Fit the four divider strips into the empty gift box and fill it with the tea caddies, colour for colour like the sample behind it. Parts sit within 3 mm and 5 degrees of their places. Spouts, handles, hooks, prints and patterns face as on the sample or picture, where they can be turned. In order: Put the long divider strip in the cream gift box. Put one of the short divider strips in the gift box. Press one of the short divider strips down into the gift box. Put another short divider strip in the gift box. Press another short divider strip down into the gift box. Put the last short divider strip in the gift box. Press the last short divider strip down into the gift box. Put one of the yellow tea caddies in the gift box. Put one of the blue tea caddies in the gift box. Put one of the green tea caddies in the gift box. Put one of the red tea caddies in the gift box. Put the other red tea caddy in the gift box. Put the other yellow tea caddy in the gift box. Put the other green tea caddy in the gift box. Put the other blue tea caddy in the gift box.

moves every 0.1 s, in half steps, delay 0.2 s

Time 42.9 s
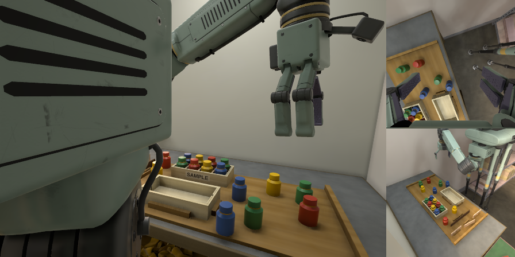C509 R544515328510599492434500425120e469496374

hold
B500500503
B500501510
B501502520
B501502531
B501503540
B502504549
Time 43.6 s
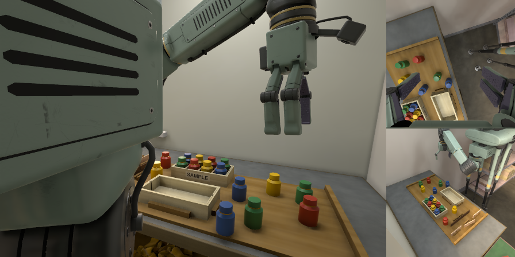C509 R540515332510599492437500422120e465496375

B502505557
B502505563
B502505569
B502505573
B502506575
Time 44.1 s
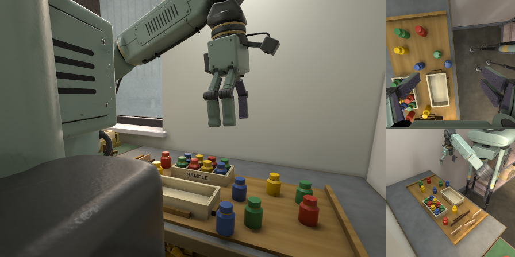C509 R517515350511599494455500411120e437496376

B502506577
B502506579
B502506577
B502506572
B502505569
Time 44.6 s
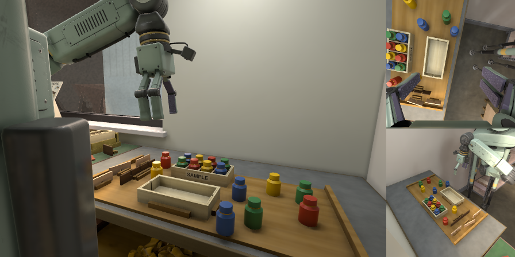C509 R480515366513599498482500402120e396496368

B502504563
B502504557
B502504548
B502503541
B501502532
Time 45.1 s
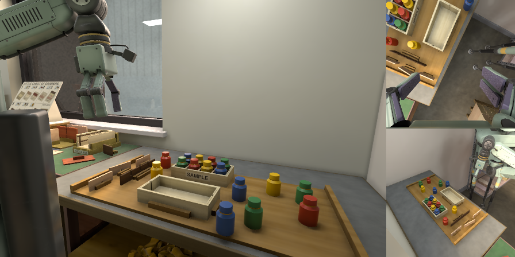C509 R447515370513599501506500400120e363496352

B500502521
B500501510
hold
hold
hold
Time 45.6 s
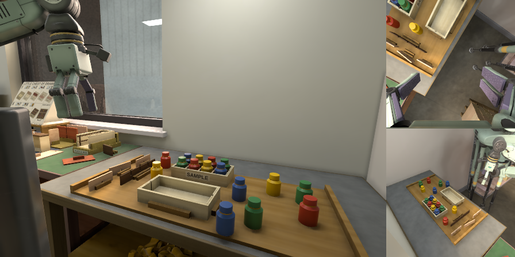C509 R435515370513599502515500401120e351496343

hold
hold
R501502503500500500460
R503506508501496498460
R506510519505490496460
R508518533507482490460
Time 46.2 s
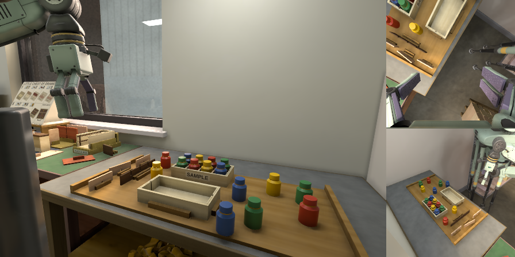C509 R435515370513599502514500401119e351496343

R513526545509476487460
R514532552509474487460
R515532555512472486460
R515532555513472484460
R515532555512472486460
